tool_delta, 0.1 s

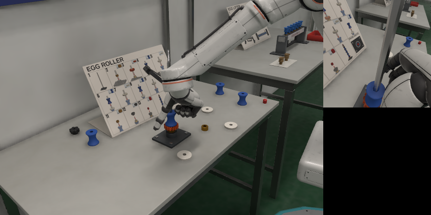R 11 524 974, -34 90 27, 63 0 78, 98, tips 22 -14 176, 21 148 176, 9 62 105, -14 57 94, -31 56 81. Base. Camera 617, -2 44 90, 100 5 0

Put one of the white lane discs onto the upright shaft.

R500500500500500500501t500499500i500500500m500500500r500500500l501500503 B500500500
